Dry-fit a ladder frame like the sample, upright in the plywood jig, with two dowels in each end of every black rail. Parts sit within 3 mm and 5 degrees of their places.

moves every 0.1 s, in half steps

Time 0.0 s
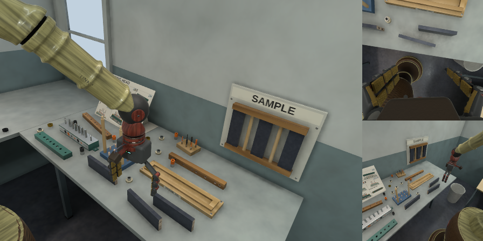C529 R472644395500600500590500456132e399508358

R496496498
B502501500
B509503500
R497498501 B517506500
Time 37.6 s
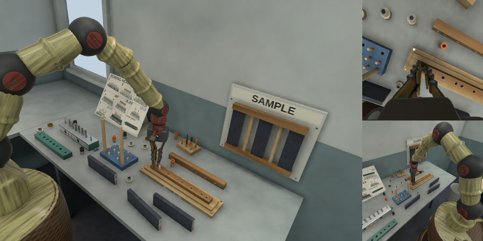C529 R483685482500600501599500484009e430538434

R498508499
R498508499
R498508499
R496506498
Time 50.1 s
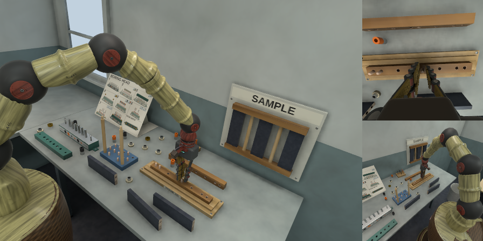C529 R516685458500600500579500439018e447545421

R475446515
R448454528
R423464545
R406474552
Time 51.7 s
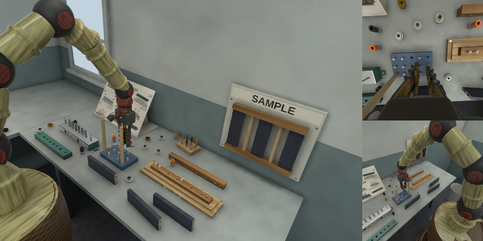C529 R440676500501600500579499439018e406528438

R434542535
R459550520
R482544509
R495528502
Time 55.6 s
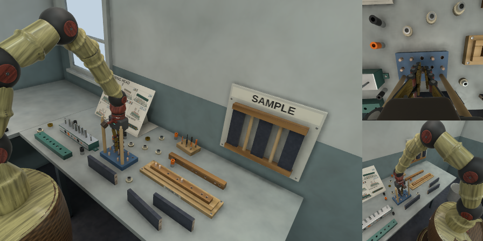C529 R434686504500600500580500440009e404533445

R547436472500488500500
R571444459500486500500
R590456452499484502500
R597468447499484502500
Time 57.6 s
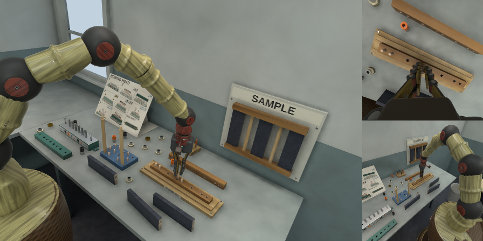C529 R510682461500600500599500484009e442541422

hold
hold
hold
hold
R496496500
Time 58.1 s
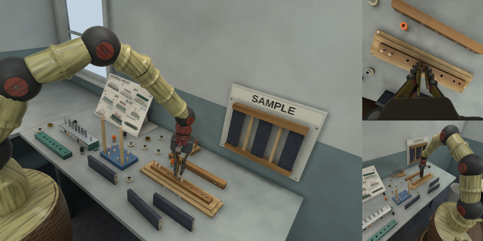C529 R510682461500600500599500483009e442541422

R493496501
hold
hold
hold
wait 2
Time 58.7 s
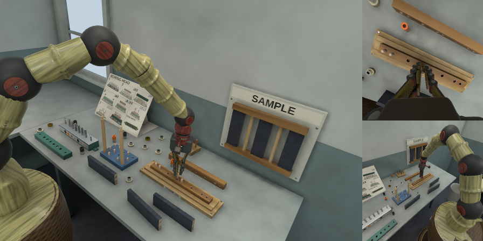C529 R510682462500600500599500483009e442541422

hold
R498498499
R498502499
R498506499
R498508499
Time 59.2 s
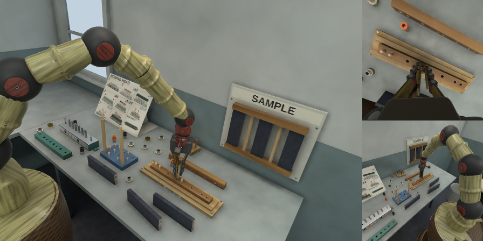C529 R510683462500600500599500483009e442542422

R498508499
R496508498
R496510498
R496514498
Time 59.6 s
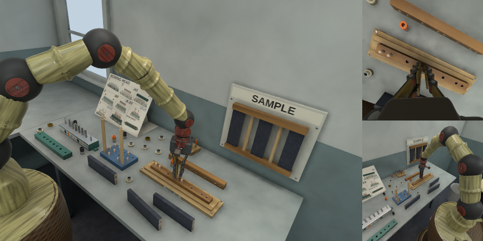C529 R510685462500600500599500483009e443543423

R498514499
R498508499
R496504498
hold
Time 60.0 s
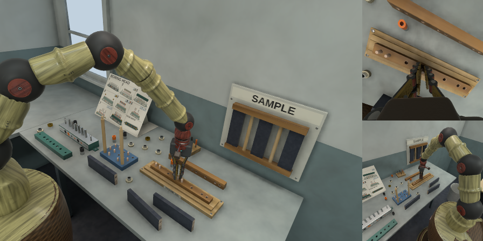C529 R510688462500600500599500483009e444545423

hold
hold
Re513502511
R498496499
hold
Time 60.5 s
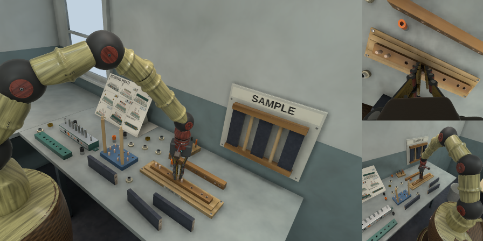C529 R510688462500600500599500483009e444544423

hold
R498496499500500500509
hold
hold
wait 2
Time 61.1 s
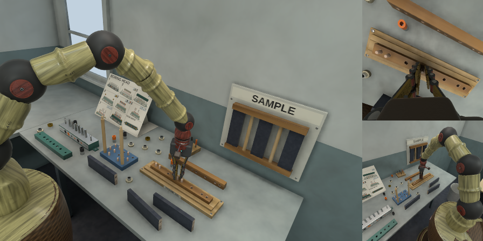C529 R510688462500600500599500483016e445544423

hold
hold
hold
R496478498
R493460501
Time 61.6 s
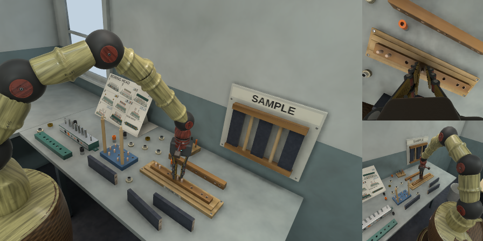C529 R510686462500600500599500483018e444543423

R481446511500508500500
R461448526500518500500
R441450545500522500500
R423458558500518500500
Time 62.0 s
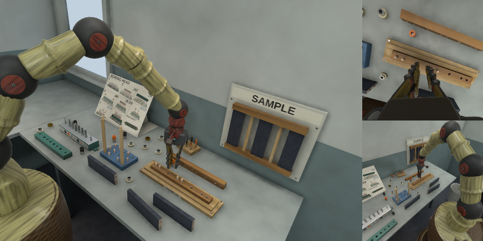C529 R501676468500600500596500472018e437536424

R414462563500516500500
R410468561499518502500
R410470558499522502500
R408474558502524501500
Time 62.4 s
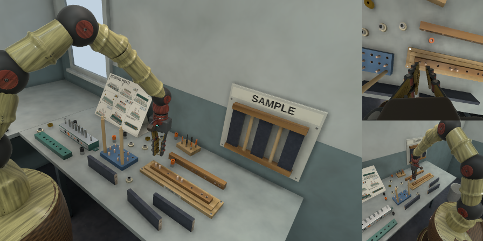C529 R485670480501600500592499461018e426530428

R405480559502524501500
R403484558501522503500
R404488560499518502500
R406492561501514503500
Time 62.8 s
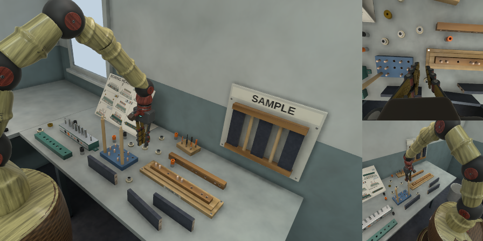C529 R466667492501600500585499447018e415527433

R410504558502512501500
R417518553502510501500
R433542543501508503500
R451560532501506503500
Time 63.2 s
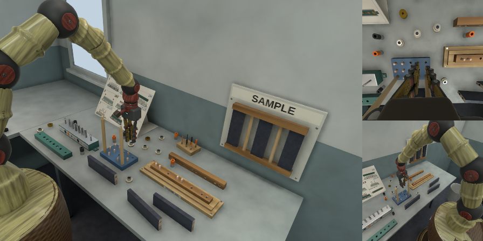C529 R448673504500600500580500440018e408528439

R472570517502504501500
R486564506502502501500
R496546500
R501528498
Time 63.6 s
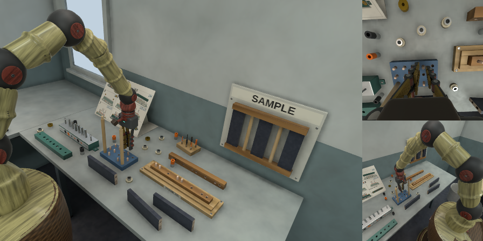C529 R445685507500600500579500439018e410535446

R502512496
hold
hold
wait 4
R502498496
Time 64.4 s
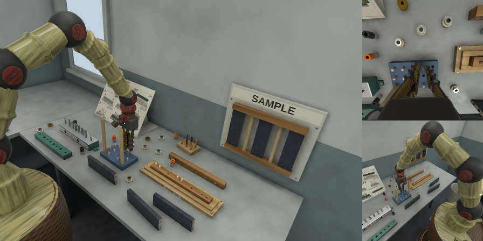C529 R445687506500600500579500439018e410536447

hold
hold
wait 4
R501512498
R499524497
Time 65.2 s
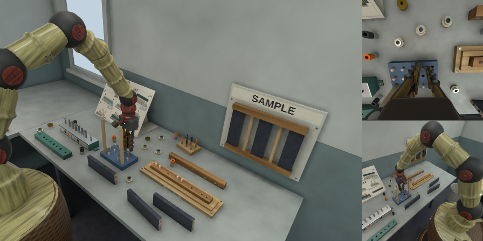C529 R445687506500600500579500439018e411537447

R500530496
R501520498
R501508498
hold
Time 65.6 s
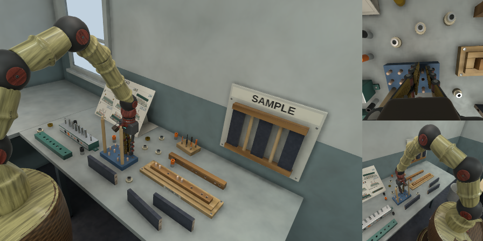C529 R445693506500600500579500439018e412540449

hold
hold
R501498498500500500489
hold
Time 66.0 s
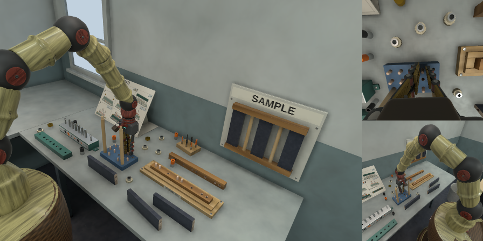C529 R445693506500600500579500439018e412540449

hold
R499496497
hold
hold
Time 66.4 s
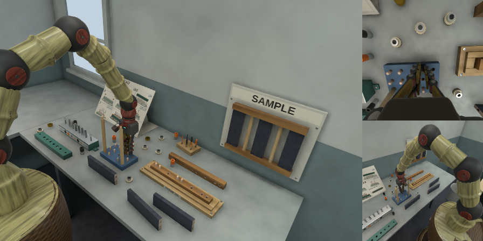C529 R445693506500600500579500439009e412540449

hold
R501498498500500500497
hold
hold
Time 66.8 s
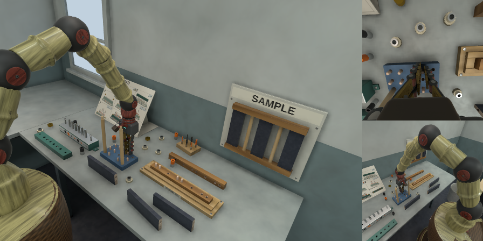C529 R445693506500600500579500439009e412540449

R499478497
R499456497
R502428496
R507414490
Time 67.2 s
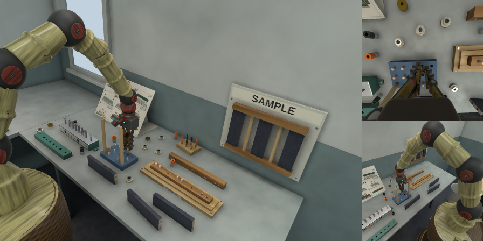C529 R445683506500600500579500439009e410535446

R523402480
R540404468
R560422454
R576446439
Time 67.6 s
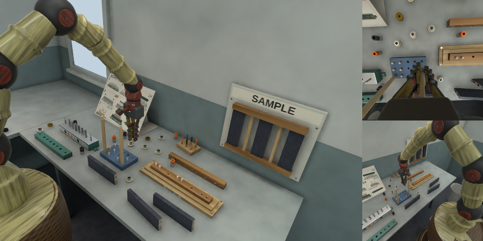C529 R455666499500600501579501439009e409526436

R589474432
R594490430
R593504427
R593508427
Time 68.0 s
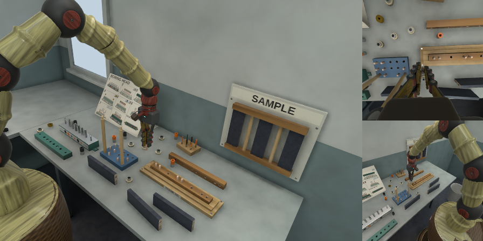C529 R474664485499600501579501439009e417525428

R591510426
R591508426
R592506429
R592504429
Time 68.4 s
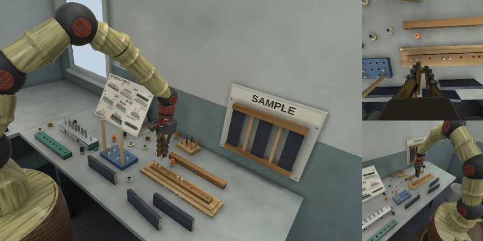C529 R493667470499600501579501439009e427528423

R594504430
R593502432
R592504433
R592508433
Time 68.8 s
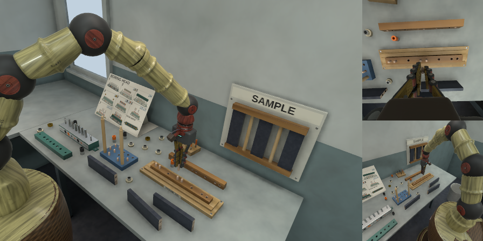C529 R513668456499600501579501439009e438533417

R592516433
R593520436
R590526439
R585530443
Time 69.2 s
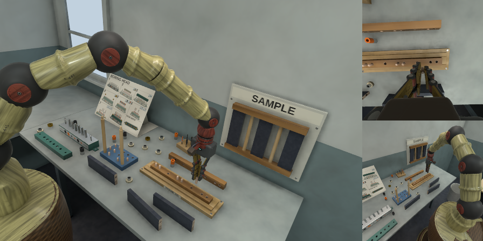C529 R530672444499600500580501439009e450542412

R572534453
R553534464
R527532480
R511524492
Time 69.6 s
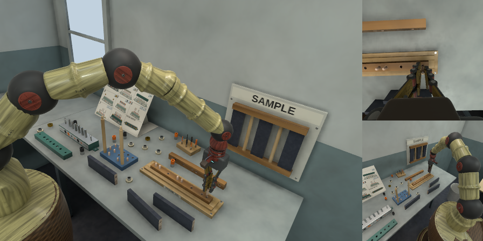C529 R543681437499600500580501439009e459552409

R500512500
hold
hold
hold
hold
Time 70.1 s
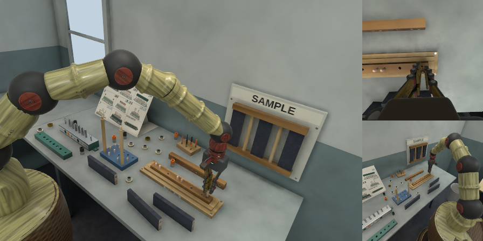C529 R543682437500600500579500439009e459553409

hold
R496496500
hold
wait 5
R496498500
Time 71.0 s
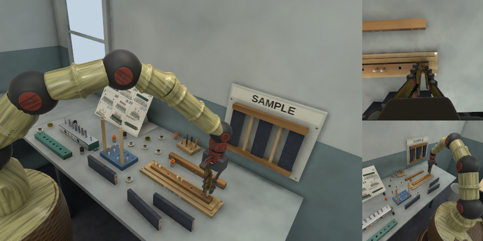C529 R542682437500600500579500439009e459553410

R496502500
R496506498
R498508499
R498508499
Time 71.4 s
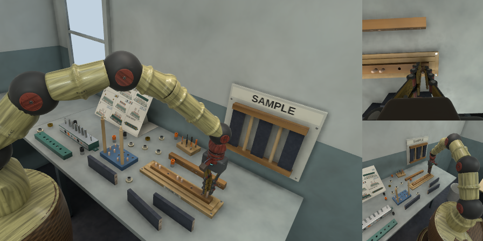C529 R542684437500600500579500439009e460554410

R498506499
R496506498
R496506498
R496508498
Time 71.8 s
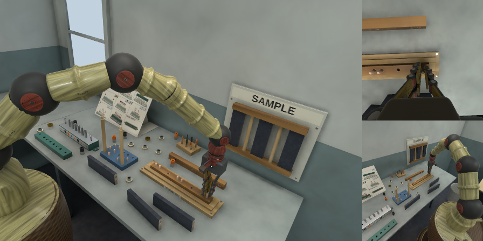C529 R542686437500600500579500439009e460555410

R498508499
R498504499
hold
hold
R496496498501500498509
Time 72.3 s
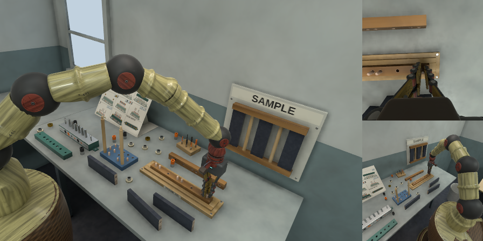C529 R542688437500600500579500439009e461556410

hold
R496496498500500500500
hold
hold
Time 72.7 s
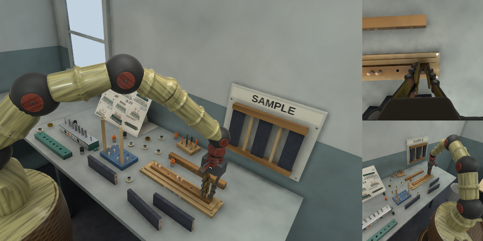C529 R542688437500600500579500439018e461556410

hold
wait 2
R498478499
R495460502
R480450513
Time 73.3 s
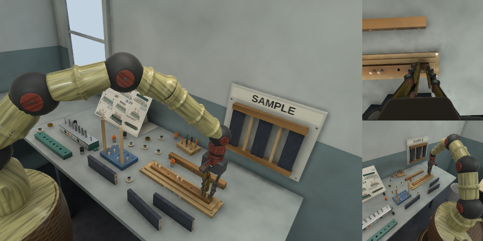C529 R542684437500600500579500439018e459554410

R458456526
R436466545
R420472559
R411478564
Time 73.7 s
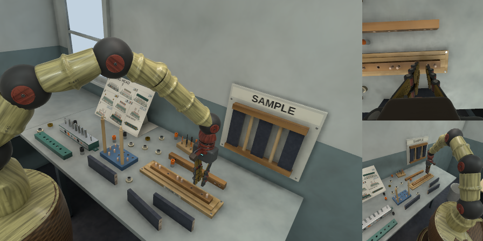C529 R533678444501600500579500439018e451545413

R409480565
R407484564
R407486564
R407488564
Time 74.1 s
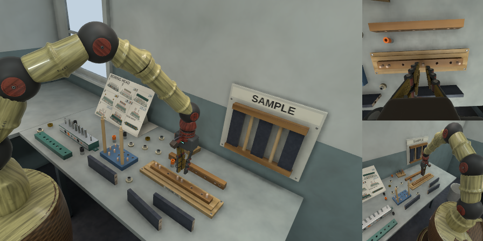C529 R512675459501600500579499439018e440537419

R408486567
R406490566
R407492564
R408494562
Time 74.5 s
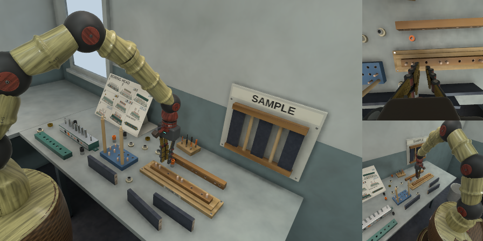C529 R493673473501600500579499439018e430533425

R407496564
R405500563
R405502563
R407504564
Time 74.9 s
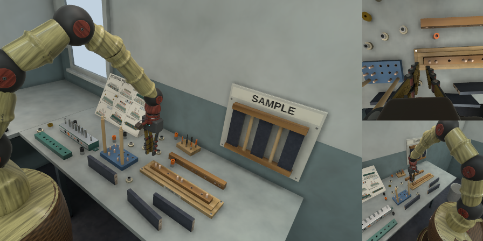C529 R476674484501600500579499439018e421530432

R407506564
R407508564
R407508564
R410510563
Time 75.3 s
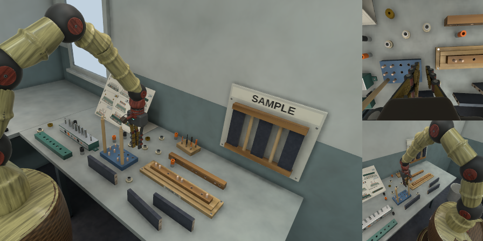C529 R455676500501600500579499439018e412531439

R410512561
R415518561
R422522556
R437530543
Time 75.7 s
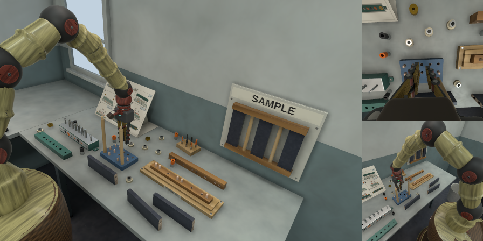C529 R437680512501600500579499439018e404534447

R457532530
R478528514
R494518504
R501506498
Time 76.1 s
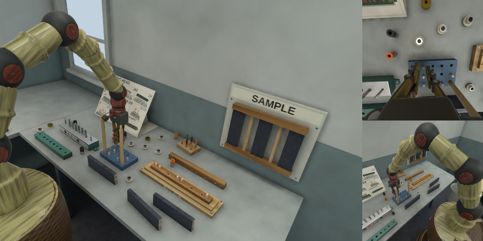C529 R431686517500600500579500439018e402538452

R502500496
hold
hold
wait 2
R504498497
